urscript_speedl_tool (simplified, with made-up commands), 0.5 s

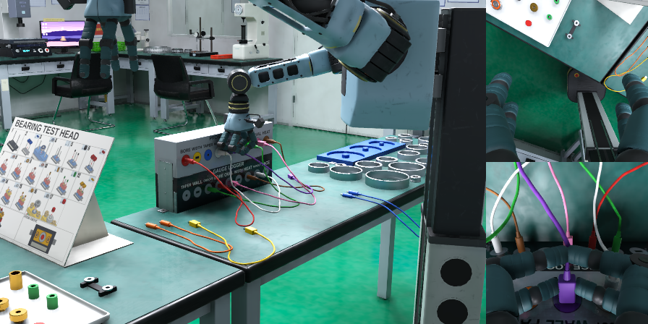R -11 409 1735, 0 100 2, -65 2 -76, 0, tips 19 -4 107, 19 6 107, -19 13 107, -19 -13 107. L -234 94 1091, 0 100 0, 20 0 98, 112, tips 19 66 131, 19 -66 131, -19 -66 131, -19 66 131. Base. Camera 538, 0 24 97, 100 0 0

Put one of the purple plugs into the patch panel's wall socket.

right: speedl(in_tool([-0.003, 0.000, 0.002, 0.00, 0.00, 0.00]), a=5)
right: rq_move(255)
right: set_thumb([0.000, 0.000, 0.000])
right: set_index([0.000, 0.000, 0.000])
right: set_middle([0.000, 0.000, 0.000])
right: set_ring([0.000, 0.000, 0.000])
left: speedl(in_tool([0.003, 0.002, 0.001, 0.00, 0.00, 0.00]), a=5)
left: rq_move(0)
left: set_thumb([0.000, 0.000, 0.000])
left: set_index([0.000, 0.000, 0.000])
left: set_middle([0.000, 0.000, 0.000])
left: set_ring([0.000, 0.000, 0.000])
set_base([0.001, 0.000, 0.001])
